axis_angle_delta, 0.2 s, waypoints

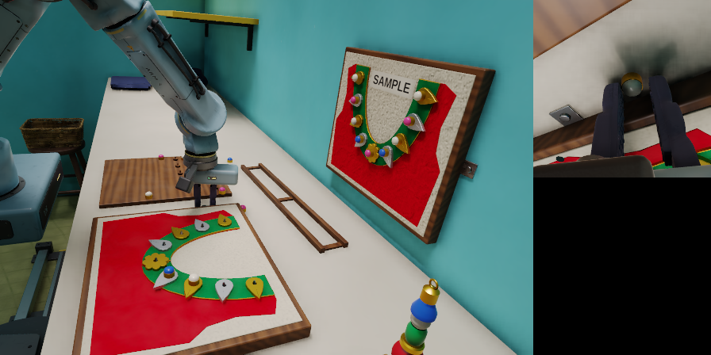R 498 -155 20, 1 0 -100, 96 -28 1, 20. Base. Camera 370 -805 385, 36 84 -41, 93 -36 8

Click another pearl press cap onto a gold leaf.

position: 0.0 0.0 0.0; gripper: 0.1
base: 0.0 0.0 0.0
